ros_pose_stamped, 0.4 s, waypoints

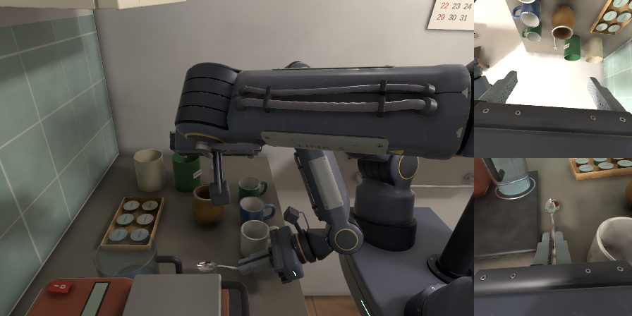R 428 -16 42, 88 -4 -47, -4 -100 0, 7. L 490 -31 320, 0 -77 -64, 100 0 0, 110. Camera 479 435 563, -5 -88 -48, -100 3 3
right_pose: {position: {x: 0.4285, y: -0.0160, z: 0.0416}, orientation: {x: 0.857, y: -0.018, z: 0.515, w: 0.012}}
right_gripper: {position: 0.0070}
left_pose: {position: {x: 0.4903, y: -0.0307, z: 0.3199}, orientation: {x: 0.639, y: 0.641, z: -0.301, w: 0.299}}
left_gripper: {position: 0.1100}

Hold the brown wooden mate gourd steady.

right_pose: {position: {x: 0.5399, y: -0.0278, z: 0.1144}, orientation: {x: 0.868, y: 0.059, z: 0.489, w: -0.066}}
right_gripper: {position: 0.0005}
left_pose: {position: {x: 0.4904, y: -0.0313, z: 0.3198}, orientation: {x: 0.640, y: 0.641, z: -0.301, w: 0.298}}
